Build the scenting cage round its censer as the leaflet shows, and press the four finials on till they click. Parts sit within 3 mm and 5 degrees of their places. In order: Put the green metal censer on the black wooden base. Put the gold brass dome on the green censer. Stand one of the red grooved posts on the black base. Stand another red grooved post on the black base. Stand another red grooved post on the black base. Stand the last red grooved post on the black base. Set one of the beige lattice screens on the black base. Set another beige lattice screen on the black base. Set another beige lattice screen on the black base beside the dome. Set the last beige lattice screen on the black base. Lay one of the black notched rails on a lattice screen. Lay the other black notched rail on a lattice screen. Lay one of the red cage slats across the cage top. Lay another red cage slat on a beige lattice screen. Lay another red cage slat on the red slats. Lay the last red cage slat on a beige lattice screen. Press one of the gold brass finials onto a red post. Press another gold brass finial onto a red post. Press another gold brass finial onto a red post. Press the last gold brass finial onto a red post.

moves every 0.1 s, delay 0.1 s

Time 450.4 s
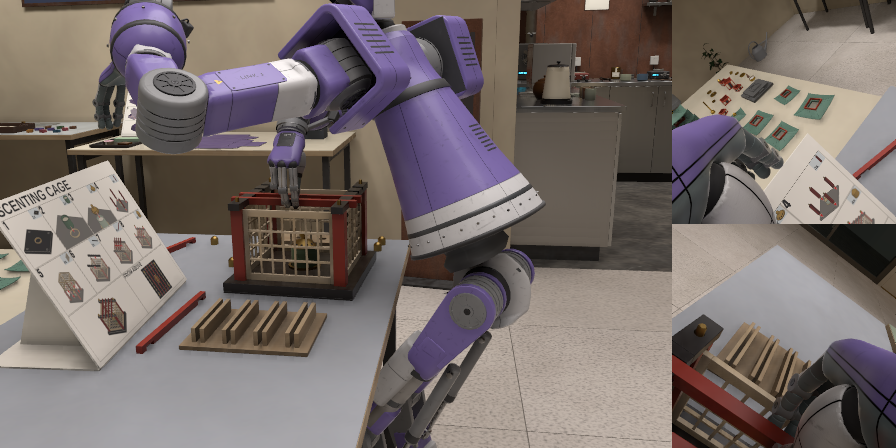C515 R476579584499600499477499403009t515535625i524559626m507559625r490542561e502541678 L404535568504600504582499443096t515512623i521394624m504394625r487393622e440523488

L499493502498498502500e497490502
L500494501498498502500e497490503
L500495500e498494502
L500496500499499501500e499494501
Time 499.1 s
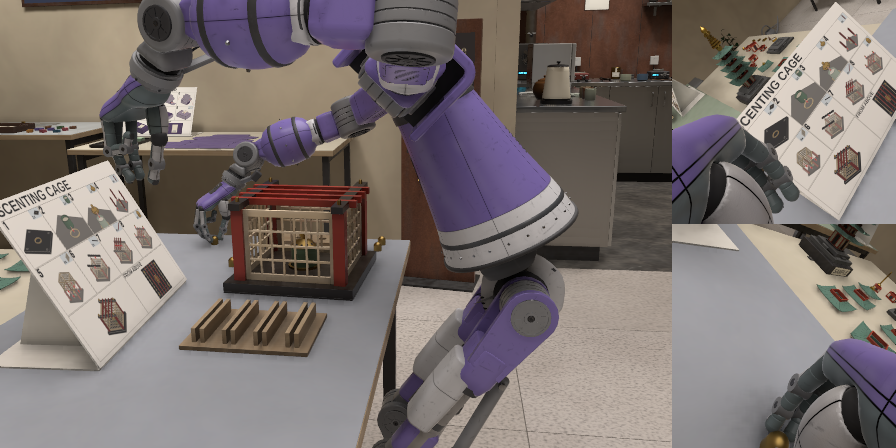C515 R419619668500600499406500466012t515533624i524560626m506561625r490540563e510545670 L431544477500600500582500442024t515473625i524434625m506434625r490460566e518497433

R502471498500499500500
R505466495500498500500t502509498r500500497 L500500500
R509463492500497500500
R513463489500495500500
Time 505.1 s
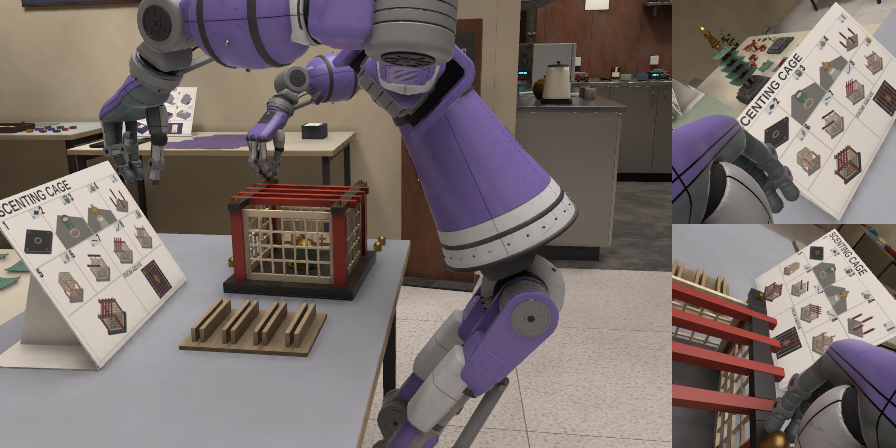C515 R460572632502600500436501424011t515534624i524559626m506560624r490544556e540520682 L431544477500600500582500442024t515473625i524434625m506434625r490460566e518497433

R500499500t500499500i500501500
R500498500t500499500i500502500m500502500
R500488500t500498500i500502500m500502500
R500478500500499501500t500495500i500507500m500506500r500499501
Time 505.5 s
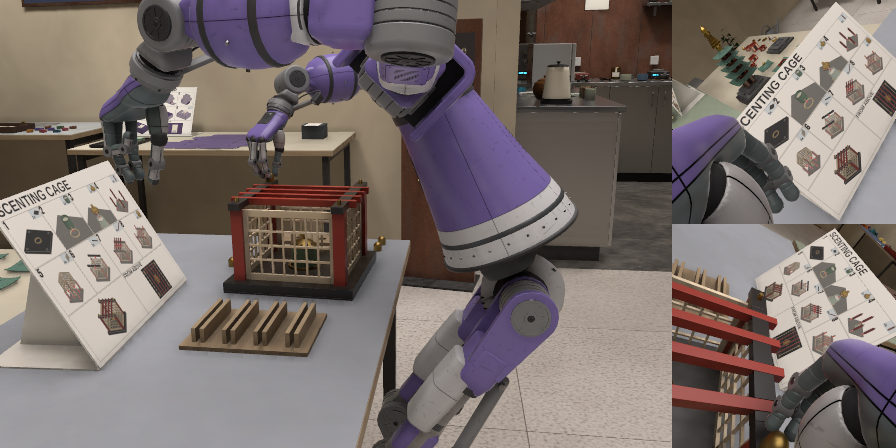C515 R460572631502600500436501424015t515531624i525561626m506562625r490544556e540519682 L431544477500600500582500442024t515473625i524434625m506434625r490460566e518497433

R498471499500497501500t500492500i499509500m500508501r500498505
R496470498500494500500m500506501r500497507
R491474496500489500500r500498506
R488483494500485500500r500499504
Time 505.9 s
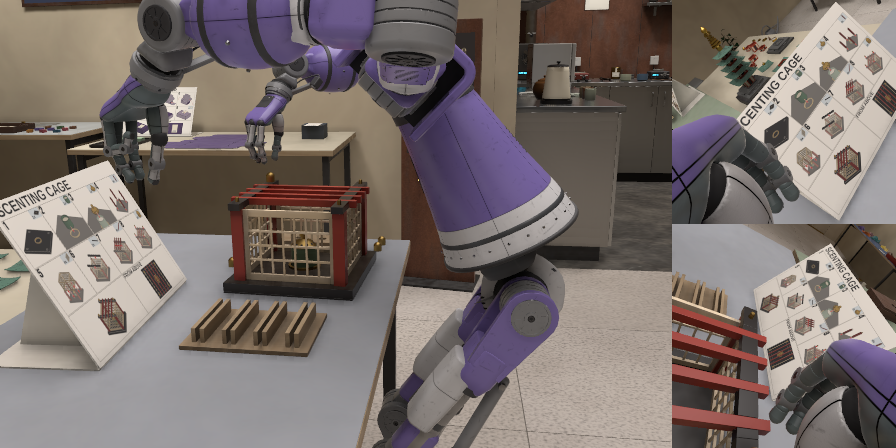C515 R459560631500600500440500420031t514524624i524570626m506570626r490541562e536519682 L431544477500600500582500442024t515473625i524434625m506434625r490460566e518497433

R486491493499482500500r500500503e469506496
R486496492500481500500i500500499
R486499493500481500500
R486501492500480500500
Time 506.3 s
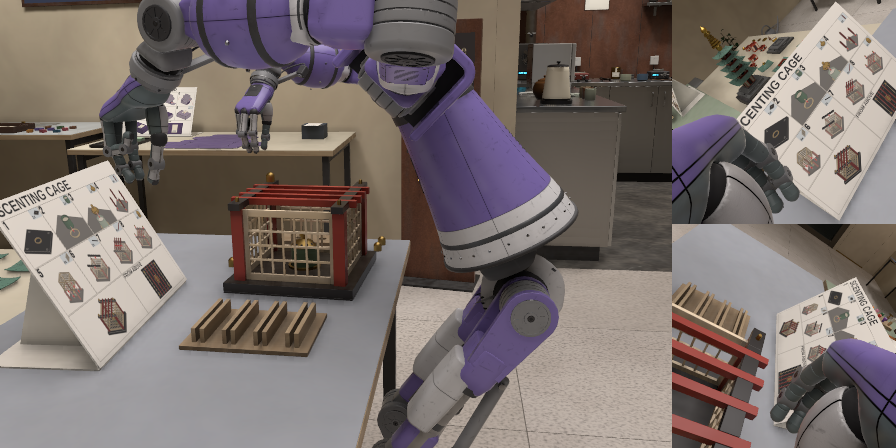C515 R453556628500600500463500407032t514523624i524570625m506570626r490540566e524523680 L431544477500600499582500442024t515473625i524434625m506434625r490460566e518497433

R485500493500481500500
R485500493500481500500
R485500492500481500500
R486500492501481500500
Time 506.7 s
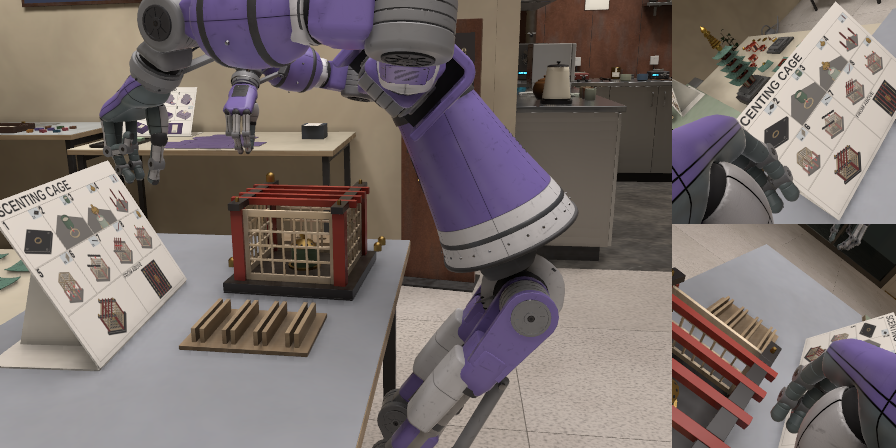C515 R447556626501600499489499401032t514523624i524571625m506570626r490540566e510526676 L431544477500600499582500442024t515473625i524434625m506434625r490460566e518497433

R486500492501481500500
R486500493500481500500
R486500493500481500500
R487500494501483500500
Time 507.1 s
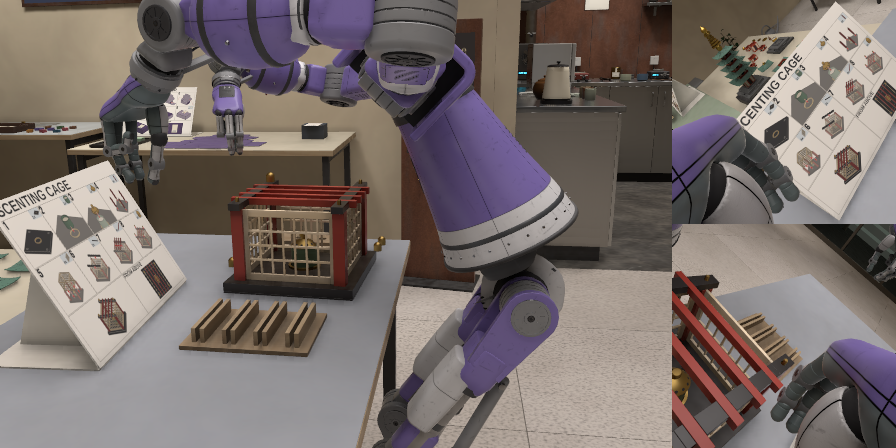C515 R441556623501600499516499401032t514523624i524571625m506570626r490540566e498527669 L431544477500600499582500442024t515473625i524434625m506434625r490460566e518497433

R489500495501487500500
R493500496500491500500
R497500498500495500500
hold
